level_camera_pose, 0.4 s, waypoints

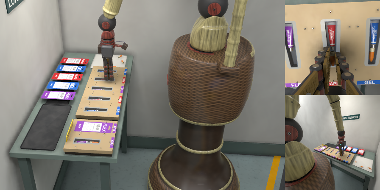R -141 820 1427, 1 100 0, 5 0 100, 9. Camera 871, 2 54 84, 100 -3 0
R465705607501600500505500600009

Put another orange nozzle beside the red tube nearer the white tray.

R465705607501600500505500600015
